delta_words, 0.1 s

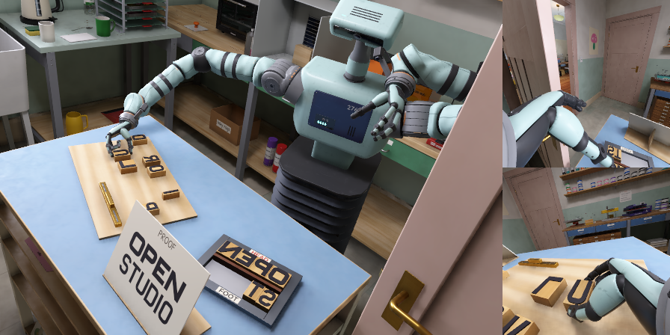R -316 743 1122, 40 56 -72, -87 0 -49, 29, tips 13 10 104, 13 68 105, 5 37 57. L 303 358 772, -69 69 -22, -22 10 97, 81, tips 13 10 103, 18 -89 104, 3 -89 105. Base. Camera 771, 8 55 83, 99 -15 0

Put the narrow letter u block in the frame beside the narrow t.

R up 1 close 15t501515498i501486498m500500499 L right 0 tipaway 0 B500500500
